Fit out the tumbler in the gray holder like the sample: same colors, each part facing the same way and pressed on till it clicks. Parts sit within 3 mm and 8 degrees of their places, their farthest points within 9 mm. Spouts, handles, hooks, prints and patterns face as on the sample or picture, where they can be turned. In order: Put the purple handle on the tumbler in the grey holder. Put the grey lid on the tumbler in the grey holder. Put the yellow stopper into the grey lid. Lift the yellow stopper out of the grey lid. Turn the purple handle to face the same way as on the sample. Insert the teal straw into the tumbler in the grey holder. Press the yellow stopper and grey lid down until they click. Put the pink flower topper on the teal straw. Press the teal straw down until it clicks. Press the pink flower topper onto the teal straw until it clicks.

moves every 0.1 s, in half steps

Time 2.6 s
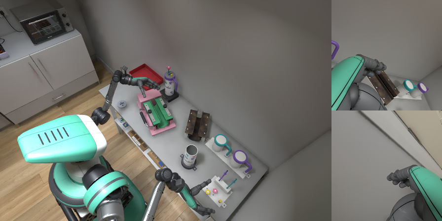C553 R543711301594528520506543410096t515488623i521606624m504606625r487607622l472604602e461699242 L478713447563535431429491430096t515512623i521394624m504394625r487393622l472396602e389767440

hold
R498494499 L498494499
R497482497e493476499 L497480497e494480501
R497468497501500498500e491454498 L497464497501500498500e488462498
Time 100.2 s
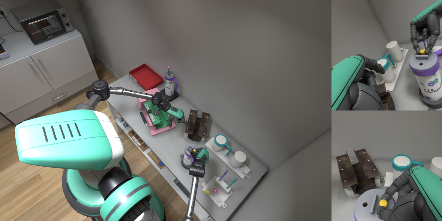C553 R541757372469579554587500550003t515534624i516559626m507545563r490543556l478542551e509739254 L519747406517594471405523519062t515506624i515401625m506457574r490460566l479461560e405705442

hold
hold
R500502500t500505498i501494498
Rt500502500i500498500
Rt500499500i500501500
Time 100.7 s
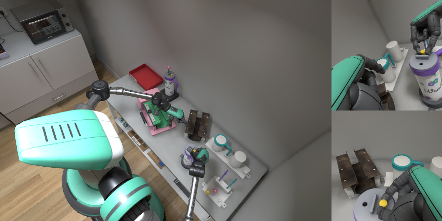C553 R541757372469579554587500550004t515533624i516559626m507545563r490543556l478542551e509739254 L519747406517594471405523519062t515506624i515401625m506457574r490460566l479461560e405705442

Ri500501500
Rt500498500i500502500
Rt500498500i500503500
Rt500497500i499503500
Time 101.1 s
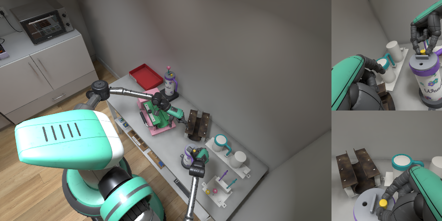C553 R541758372469579554587500550006t516531624i516561626m507545563r490543556l478542551e509739253 L519747406517594471405523519062t515506624i515401625m506457574r490460566l479461560e405705442

Ri499503500
Ri499503500
hold
R501498498
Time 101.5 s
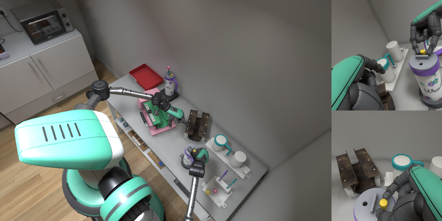C553 R541758372469579554587500550010t516529624i515563625m507545563r490543556l478542551e509739254 L519747406517594471405523519062t515506624i515401625m506457574r490460566l479461560e405705442

R502492497 L503502495499498502500
R502484492t500497500i500504500m500500502r500499501l500499501 L507502488496494502500
R501478482500508500500t500498500i500503500r500499502l500500503 L514504476492490505500
R498480476500518500500m500499505r500498506l500499504 L522508464489484507500
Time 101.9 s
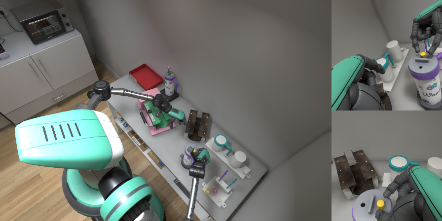C553 R541754369472579555589500546014t515527624i515567625m507545564r490542557l478541553e509738252 L521748403516593468403521513062t515506624i515401625m506457574r490460566l479461560e406705442

R491492472500528500500m499498508r500499504l501497504 L529510452483478509500
R485506470500536500500m499499505r500497504l501498505 L534510443480474509500
R483512471500538500500m499501504r500498503 L536512440479472511500
R484512472500538500500m500500502r500499503 L539514439478470513500e551506482
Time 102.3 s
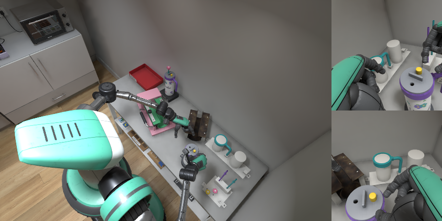C553 R539755363486579560597500523014t515527624i515567625m506544571r490539563l479539558e502741249 L528750391516590458401514493062t515506624i515401625m506457574r490460566l479461560e415706439

R485512475500536500500m500500502l500500502 L539514439478470513500e553510478
R486510477500532500500m500500502r500500502 L536514440481472512500e549514476
R489506484500522500500m500500502r500501502 L531512449482476510500
R495502490500514500500m500500502 L525508459486480508500
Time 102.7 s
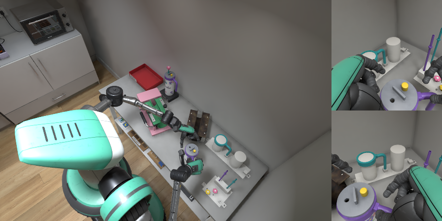C553 R537757359498578562600500503013t515527624i515567625m506544573r490540565l478539560e494747249 L535753379517585450404503473062t515506624i515401625m506457574r490460566l479461560e425709434

L517506473490486505500
R498500499 L510504483493490503500
hold
hold
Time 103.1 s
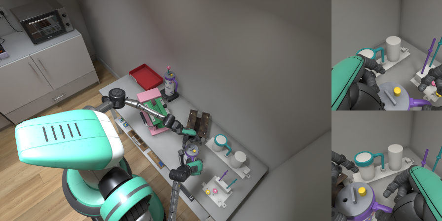C553 R537757359499578562600500501013t515527624i515567625m506543574r490540566l478539560e493747249 L537754375518583447405500467062t515506624i515401625m506457574r490460566l479461560e428711432

hold
hold
R500508500 L500508500t500499500i500501500
R500516500 L500518500
R498522499 L500528500
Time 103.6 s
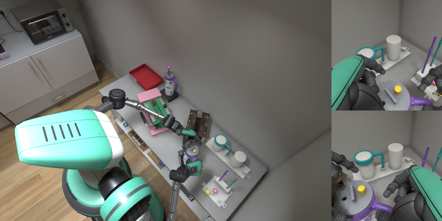C553 R537759359499578562600500501013t515527624i515567625m506543574r490540566l478539560e492747249 L537756376518583447405500467061t515505624i515402625m506457574r490460566l479461560e428712432

R498524499498500499500 L500530500
R500524500 L500528500
R499518502 L500520500
hold
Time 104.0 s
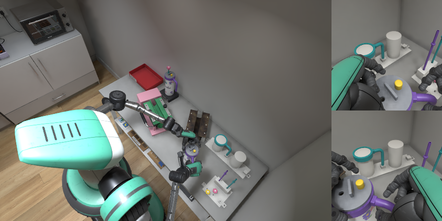C553 R537764359499579561600500501013t515527624i515567625m506543574r490540566l478539560e490748248 L537761376518583447405500468061t515505624i515402625m506457574r490460566l479461560e428715431

R500504500500502500500
hold
Lt500494500i500507500
hold
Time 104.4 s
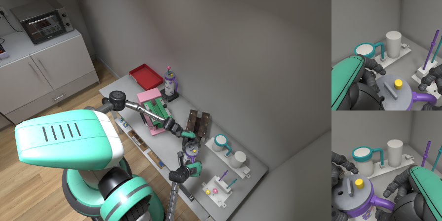C553 R537764359500579561600500500013t515527624i515567625m506543574r490540566l478539560e490748249 L537761375518583447405500468055t515502624i515406625m506457574r490460566l479461560e428715431

L500500500t500495500i500506500
Lt500495500i500506500
Lt500494500i500502500
Lt500496501i500505501
Lt500492501i500509501m500500498r500500498l500500498
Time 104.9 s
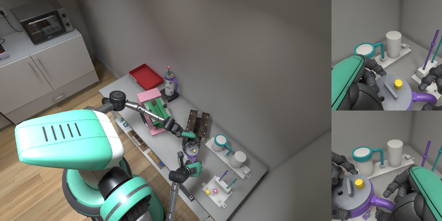C553 R537764359500579561600500500013t515527624i515567625m506543574r490540566l478539560e490748249 L537761375518583447405500468050t515498625i515409625m506457574r490460566l479461560e428715431

Lt501488501i501515501m500500497r500500497l501500497
Lt500488500m500500497
Li501513500m500500497r500500497l501499497
Lm500500497r500500497
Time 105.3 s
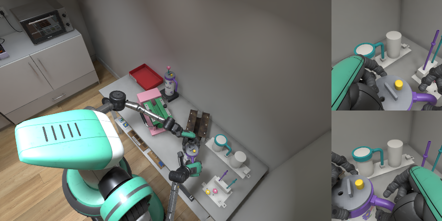C553 R537764359500579561600500500013t515527624i515567625m506543574r490540566l478539560e490748249 L537761376518583447405500467049t515497625i515410625m506457570r490460562l479460556e428715431

Lm500500497l500500498
Lm500500497r500500497l500500498
hold
L500496500m500500497r500499497l500499498
R503498499500498500500
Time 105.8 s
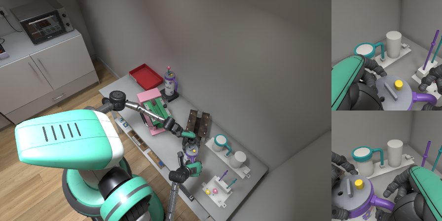C553 R537764359500579561600500500013t515527624i515567625m506543574r490540566l478539560e490748249 L537761376518583447405500467049t515498624i515410625m506457567r490460559l479460553e428715431

R507498500500494500500 Lt501488500m500500497r500499498l500499498
R512498500500490500500
R517498503500484500500
R520500502500480500500e531472484 Li500512500m500499499r499499499l500499499
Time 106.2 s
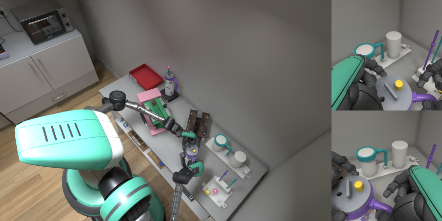C553 R540764359494579561600500510014t515527624i515567625m506543574r490540566l478539560e493746247 L537761376518583447405500467049t515498624i515410625m506457564r490459557l478459551e428715431

R521500503500480500500e533470485
R520500505500480500500e532472489
R521500508500480500500e530474493 Lm500499499r500498499
R521500508500480500500e531474495
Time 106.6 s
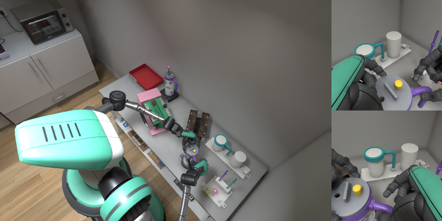C553 R544764360485579559597500524014t515526624i515567625m506543574r490540566l478539560e500740245 L537761376518583448405500467050t515497624i514410625m506455563r490457556l478458551e428715431

R521498508500482500500t499501501e530474497
R520498510500482500500
R519500511500480500500
R516500512500482500500
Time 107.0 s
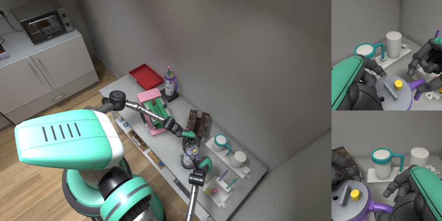C553 R547764362478579557593500536014t514526625i515567625m506543574r490540566l478539560e506734245 L537761376518583448405500467050t515497624i514410625m506455562r490457556l478458551e428714431

R511500509502488501500
R506500506500492500500t501502499
L498498499
hold
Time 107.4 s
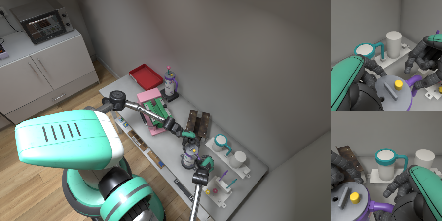C553 R548764363474579555591500542013t514527624i515567625m506543574r490540566l478539560e509733246 L537761376518583447405500467050t515497624i514410625m506455562r490457556l478458551e428715431

R500500500
hold
Rt501499500
R498494499 L500500500
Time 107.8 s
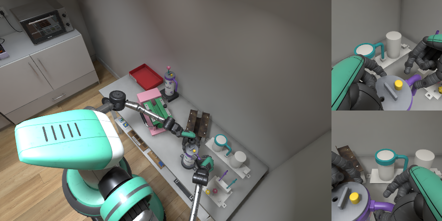C553 R548764363474579555591500542013t515528624i515567625m506543574r490540566l478539560e509733246 L537761375518583447405500468050t515497624i514410625m506455562r490457556l478458551e428715431

R497486498t500499500 L500502500
R500476493502504501500i500499500 Lt500494500i501506500
R504464489503510499500 L498502499t500499500i500500501
R509466494503518499500 L498496499t500501500i500499500
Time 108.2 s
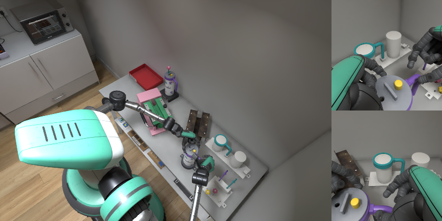C553 R549758362477579557593499537013t515527624i515567626m506543574r490540566l478539560e509731244 L537761375518583447405500468051t515498624i515408625m506455562r490457556l478458551e428715431

R512482503503528499500 L500488500t500502500i500499500
R513496510503536499500 L500476500503500499500t500503500i500499500
R512504514503538499500 L500464500505502499500t500503500i500498500e506476506
R512504512504538498500 L502462501514504497500t500506500i500493500m500501504r500502504l500501503
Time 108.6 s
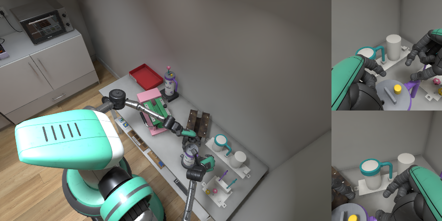C553 R552757364492577563599499513013t515527624i515567626m506543574r490540566l478539560e505740250 L537756376519584450405502468056t515501624i514406625m506455562r490457556l478458551e428712432

R513504501505538499500 L503468499524508491500m500502507r500501503
R515504486505538499500 L504476498531510488500m500501509r500502507l501502506
R519504472504538498500e477524512 L504480498531510488500r500500504l500501503
R523504458503538499500e477514500 L504480498530510490500m500500505r500500504l500500503
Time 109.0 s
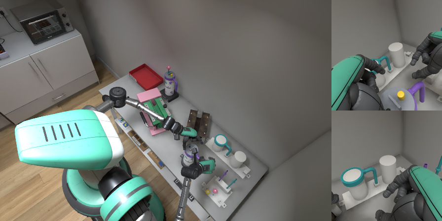C553 R557758360511575565599498486013t515527624i515567626m506543574r490540566l478539560e500747255 L538751376523591467404515477062t515506624i514401625m506457572r490459562l478460556e430708432

R528506442503536499500 L501484498527508490500m500500503r500500502l500500502
R533506426503536499500 L501484498521508492500r500500502
R534506413504536498500 L500492500515504495500
R536502405504534498500e462494463 L501494498508502498500r500501501l501500501
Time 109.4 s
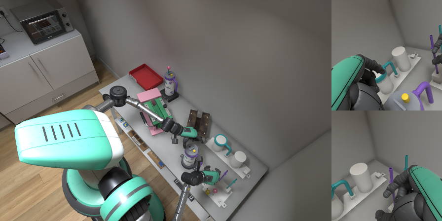C553 R564759344528573562592498461013t515527624i515567626m506543574r490540566l478539560e492748251 L538749376526594479404523483062t515506624i514401625m506457574r490459564l478460558e431706432

R539502400503534499500e466490463 Lr500501501
R542500404503534499500e472494474
R543496414503532499500e478500487 Lr500500501l500501501
R543492433503530499500e491504499 Lr500500501
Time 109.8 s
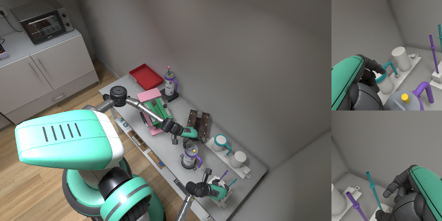C553 R574759324542572556580499441013t515527624i515567626m506543574r490540566l478539560e486747245 L538749376526594479404523484062t515506624i514401625m506457574r490459566l479461559e432706432

R542488453503526499500e505506510
R535490472503520499500
R525490489500512500500
R514492497500508500500
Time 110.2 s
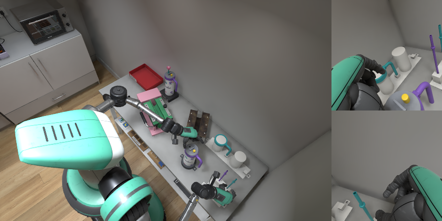C553 R580757319549571551572500431013t515527624i515567626m506543574r490540566l478539560e488748247 L539749376526594479404523484062t515506624i514401625m506457574r490460566l478461559e432706432

hold
hold
hold
Lt505497501i501497499m500500501
Lt533478501i503488496m499501515r500501505l501500501
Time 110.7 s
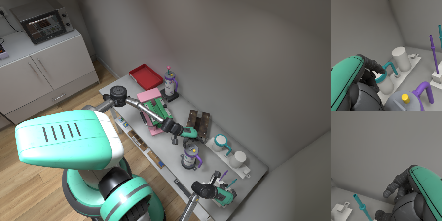C553 R581757319549571551572500430013t515527624i515567626m506543574r490540566l478539560e488748248 L538749376526594479404523484062t515506624i515401625m506457574r490460566l478461559e432706432

Lt555449488i507471486m498472545r498491534l500501513
Lt552425468i509464478m497419544r493449553l492478540
Lt517417453i509470477m499398514r493405531l481436537
Lt486436460m500423487r494411501l480418510
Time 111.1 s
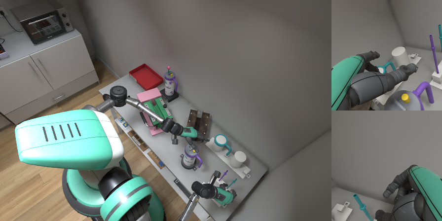C553 R581757319549571551572500430013t515527624i515567626m506543574r490540566l478539560e488748248 L538749376526594479404523484043t578432597i524363604m503385625r484412621l472440600e432706432

Lt481466478m501467482r499449482l488439486
Lt492491495i499502502m500493494l496476485
Lt497506506i494523519m500519511r501505504l500496496
Lt493521513i490555530m499567515r502543516l503520513
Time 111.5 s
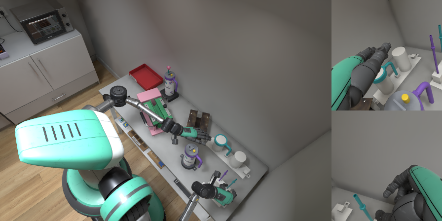C553 R581757319549571551572500430013t515527624i515567626m506543574r490540566l478539560e488748248 L539749376526594479404523484025t561401578i524364604m504357611r483363605l459380588e432706432

Lt482534511i493580522m501596483r506586498l511561511
Lt470543501i497568508m502578457r507585461l517577482
Lt471537493i500538498m502536457r504551451l514557461
Lt481523493i500513498r502514467l510521462
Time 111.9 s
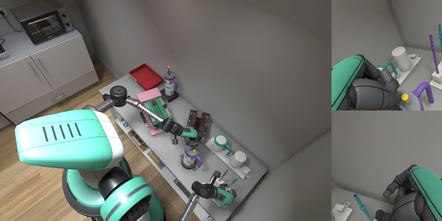C553 R581757319549571551572500430013t515527624i515567626m506543574r490540566l478539560e488748248 L538749376526594479404523484000t532444585i517445626m505456583r490459580l475459578e432706432

Lt490511496i500504499m501502493
Lt496505498i500505499m500500495r500500494l501499494
R503500502i500499500 Lm500500496r500500495
R509502508t500503499i500496499m500500499r500500499l501500499 Lt499501499i500503499l500500499
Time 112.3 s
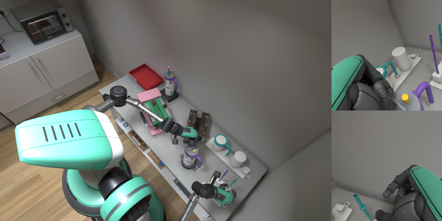C553 R581757319549571551572500430013t515527624i515567626m506543574r490540566l478539560e489748248 L538749376526594479404523484000t522456581i517450625m506456575r490460567l478461560e432706432

R516504516t500502500i500497500m500500501r499500500l501500500
R524508526i500498500m500500501 Li500501500
R528508531t500502500i500498500m500500499r500500499l500500499
R526508527t500499500i500499500m500501500r500500501l499500500e528500524
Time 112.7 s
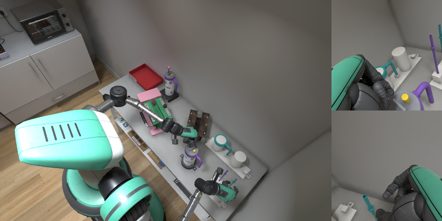C553 R586758324549571551572500430010t515529624i515564625m506543574r490540566l479539559e493750253 L538749376526594479404523484000t521456580i517452625m506457574r490460566l478461560e432706432

R522506522t500502499i500497499m500500499r500500499l500500499
R520504521500498500500t500501500i499500500m500500501r500500501l500500501
R517504518t500502500i500497500m500500499r500500499l501500500
R514502515i500498500m500500498r500501498l501500499
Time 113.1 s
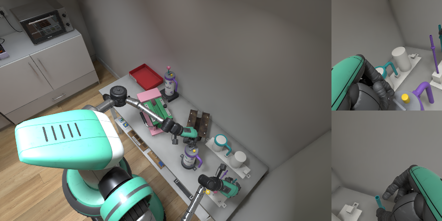C553 R590759329549571551572500431008t515530624i515562625m506544574r490540566l478539559e497750257 L538749376526594479404523484000t521456580i517453624m506457574r490460566l478461560e432705432

R510502511t500502500m500500497l501500498
Rt500500501i500502500m500500501r500500501l500500501
hold
hold
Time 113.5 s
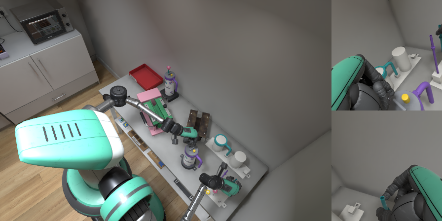C553 R591760330549571551572500431007t515531625i516562625m506544573r490540565l479539559e498750258 L539749376526594479404523484000t521456580i517453624m506457574r490460566l478461560e432706432

Rt500505500i500496501m500500501
Rt500506499i500496500
Rt500506500i501494500
Rt500505500i501493500
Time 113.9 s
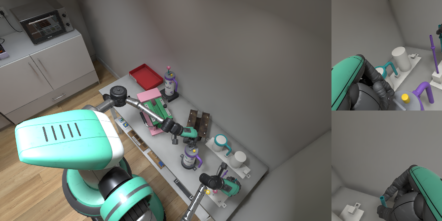C553 R591760330549571551572500431000t515536624i516558626m506544574r490540566l478539560e498750258 L539749376526594479404523484000t521456580i517453624m506457574r490460566l478461560e432705432

Rt500504500
Rt500502499i500497499
Rt500504498i500497497m500500498r500500498l501500498
R500500500i500497498m500500497
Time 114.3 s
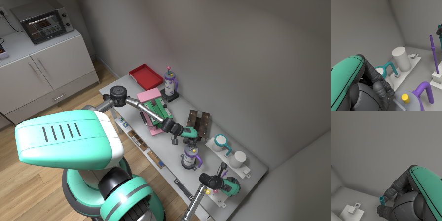C553 R591760330549571551572500431000t515536625i516556626m506544574r490540565l479539560e498750258 L538749376526594479404523484000t521456580i517453624m506457574r490460566l478461560e432705432

Rm500500497r500500497l501500497
Rt500503499m500500498r500501498
hold
hold
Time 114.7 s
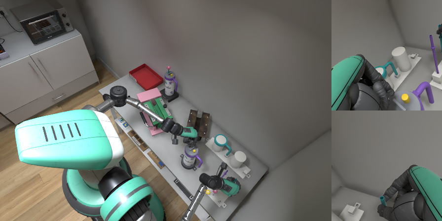C553 R591760330549571551572500431000t515537624i516556626m506544571r490541563l479539557e498750258 L538749376526594479404523484000t521456580i517453624m506457574r490460566l478461560e432705432

R500490500 L500504496501500498500
R500480500 L500510488
R500464500 L500518481
R500450500e521488503 L500524477
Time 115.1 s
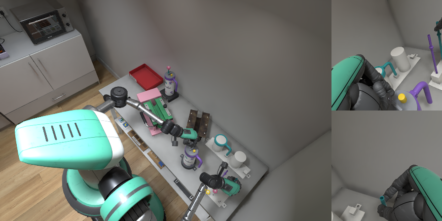C553 R591756330549571551572500431000t515537624i516556626m506544571r490541562l479539557e499750259 L539751374527594479404524484000t521456580i517453624m506457574r490460566l478461560e432707431

R500436500e526486504 L500526481
R500430500e530484509 L500524488
R501420503e534484513 L499524495
R501410510500496500500e541478520 L498524499
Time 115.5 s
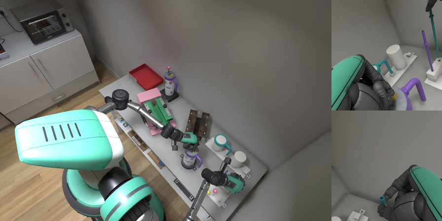C553 R591742330549571551572500431000t515537624i516556626m506544571r490541562l479539557e505746260 L539755371527594479404524484000t521456580i517453624m506457574r490460566l478461560e433710429

R503410530500486500500e549474527 L498528503
R507416551500478500500 L498536503
R500426566499470502500 L498542503501500503500i500498501
R492430572499466502500 L498548503
